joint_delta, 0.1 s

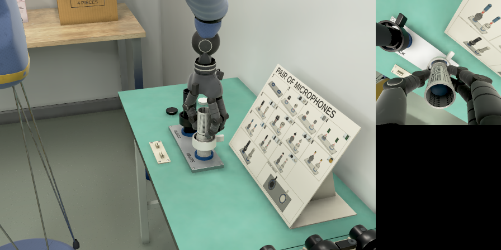R joints 103 51 -125 119 -64 -5 -143, 623 -319 913, -1 1 -100, 45 -89 -1, 36, tips 0 -29 177, 15 29 178, -15 29 178. Torso joints 795. Base. Camera 138 -1417 1576, 32 82 -48, 93 -37 0

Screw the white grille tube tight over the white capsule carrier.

R484507523498486496710485t500503499i500499500m500498499
